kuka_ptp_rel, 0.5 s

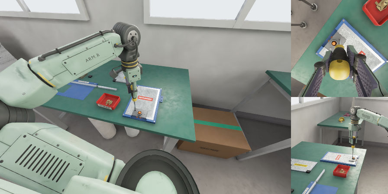R joints -91 112 67 118 -120 -99 17, 563 158 192, 0 0 -100, 77 64 0, 31. Torso joints 561. Base. Head 13 47. Camera 234 18 531, 67 16 -73, 23 -97 0

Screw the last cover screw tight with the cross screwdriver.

PTP_REL {A1 -0.01, A2 -1.04, A3 -0.05, A4 -0.45, A5 0.89, A6 -0.62, A7 -60.54}
GRIP(21.6)
SET_torso({t1 1.0})
